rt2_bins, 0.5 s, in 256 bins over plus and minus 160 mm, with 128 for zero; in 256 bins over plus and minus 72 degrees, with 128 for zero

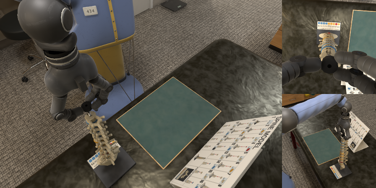R 773 -211 1120, -1 0 -100, -31 95 1, 18, tips 0 -23 159, 15 18 160, -15 18 160. Base. Camera 1097 -186 1551, -56 23 -79, 41 91 -3

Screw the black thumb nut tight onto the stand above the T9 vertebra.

0 129 126 124 128 128 128 249 128 128 128 128 128 128 128 128 128 128 128 128
